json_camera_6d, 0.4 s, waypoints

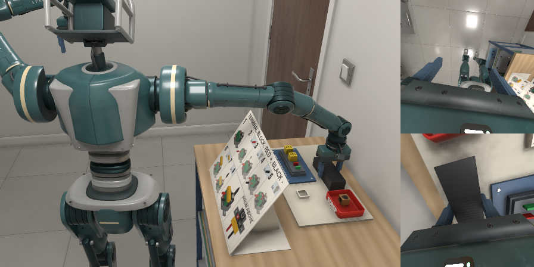R 492 151 1376, 0 85 53, -99 7 -10, 57. L -464 -322 1375, 0 85 53, 100 1 -2, 110. Base. Camera 887, 0 -85 -53
{"right": {"position": [0.492, 0.151, 1.376], "rotation": [0.124, 0.529, -0.839, -0.992, 0.068, -0.104], "gripper": 0.057}, "left": {"position": [-0.464, -0.322, 1.375], "rotation": [0.020, -0.531, 0.847, 1.000, 0.008, -0.018], "gripper": 0.110}, "base": [0.000, 0.000, 0.000]}

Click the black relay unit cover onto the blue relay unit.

{"right": {"position": [0.490, 0.119, 1.357], "rotation": [0.125, 0.531, -0.838, -0.992, 0.068, -0.105], "gripper": 0.047}, "left": {"position": [-0.464, -0.322, 1.375], "rotation": [0.020, -0.531, 0.847, 1.000, 0.008, -0.018], "gripper": 0.110}, "base": [0.000, 0.000, 0.000]}
